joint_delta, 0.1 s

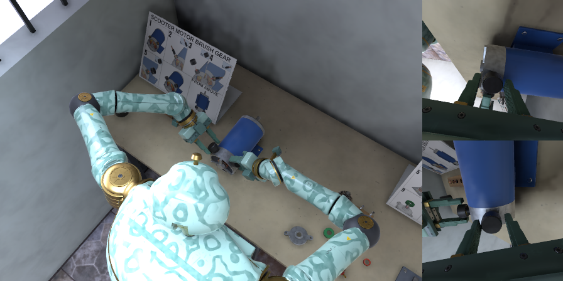R joints 85 21 -101 106 -113 39 -110, 405 99 903, 0 71 -70, 11 -70 -71, 43. L joints 87 72 -103 114 136 -53 118, 406 214 905, 0 -71 -71, 100 -5 5, 43. Torso joints 306. Base. Camera -27 -199 2143, 32 31 -89, 61 -79 -6

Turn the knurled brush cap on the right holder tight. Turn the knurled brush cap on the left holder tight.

R495501508501497512538460 L495500507503492500464460 B500500500
